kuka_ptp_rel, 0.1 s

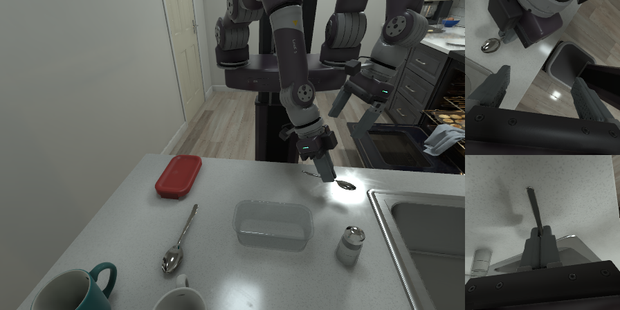R joints -31 55 3 97 -89 -15 60, 485 128 47, 23 43 -87, -89 46 -1, 5. L joints 8 6 35 107 34 36 77, 389 165 153, 5 -32 -95, -92 -39 8, 94. Torso joints 811. Camera 978 -11 450, -80 -18 -58, -18 98 -5

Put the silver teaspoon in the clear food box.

R: PTP_REL {A1 2.49, A2 0.51, A3 -2.83, A4 -1.08, A5 -10.83, A6 -3.45, A7 5.98}
R: GRIP(0.3)
L: PTP_REL {A1 -0.01, A2 0.07, A3 -0.01, A4 -0.06, A5 -0.02, A6 0.02, A7 0.03}
